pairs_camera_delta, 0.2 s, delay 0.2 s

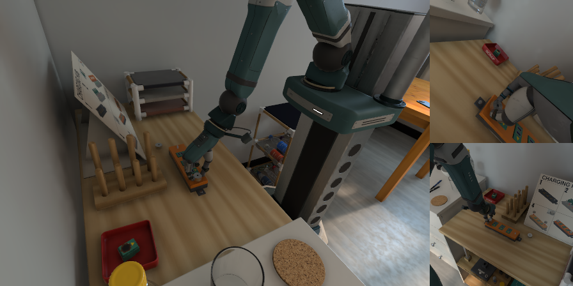R -54 95 666, -8 80 59, -83 27 -48, 10, tips 15 27 124, 16 60 125, 7 44 63. Camera 1298, 8 -81 -58

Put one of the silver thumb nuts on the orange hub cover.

position x=+0 y=+0 z=+0 rotation rx=+0.0 ry=+0.0 rz=+0.1 grip=+15 thumb thumb_x=+0 thumb_y=-11 thumb_z=+0 index index_x=+0 index_y=+15 index_z=+1 middle middle_x=+0 middle_y=+0 middle_z=+2
